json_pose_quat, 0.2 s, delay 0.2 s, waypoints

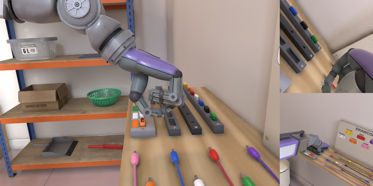R 696 122 56, 14 -19 -97, 94 33 7, 0, tips 18 39 104, 20 52 102, 7 34 79, -8 29 71, -18 31 64. Base. Camera 740 -242 212, -22 94 -28, 98 21 -5
{"arm": {"position": [0.696, 0.122, 0.056], "rotation": [0.112, 0.579, 0.807, -0.038], "gripper": 0.000, "thumb": [0.018, 0.039, 0.104], "index": [0.020, 0.052, 0.102], "middle": [0.007, 0.034, 0.079], "ring": [-0.008, 0.029, 0.071], "little": [-0.018, 0.031, 0.064]}, "base": [0.000, 0.000, 0.000]}

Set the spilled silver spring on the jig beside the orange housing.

{"arm": {"position": [0.691, 0.131, 0.060], "rotation": [0.243, 0.504, 0.824, -0.082], "thumb": [0.018, 0.041, 0.102], "index": [0.020, 0.051, 0.101], "ring": [-0.008, 0.029, 0.069], "little": [-0.017, 0.031, 0.064]}}
